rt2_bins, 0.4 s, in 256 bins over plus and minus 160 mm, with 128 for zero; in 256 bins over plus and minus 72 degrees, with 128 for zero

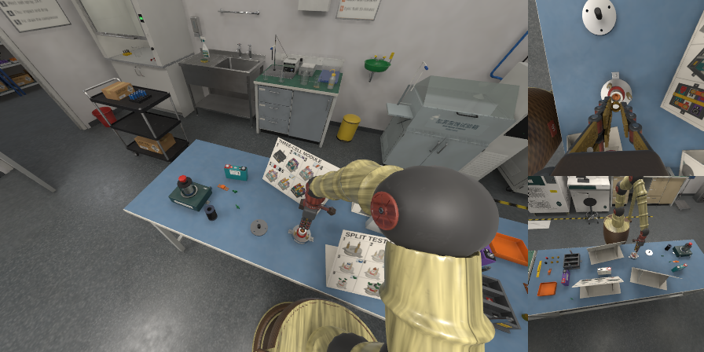R 474 107 142, 0 -1 -100, 99 -14 0, 17. Base. Camera 53 211 918, 65 15 -75, 22 -97 0

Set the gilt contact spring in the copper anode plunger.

0 128 129 116 128 128 128 230 128 128 128
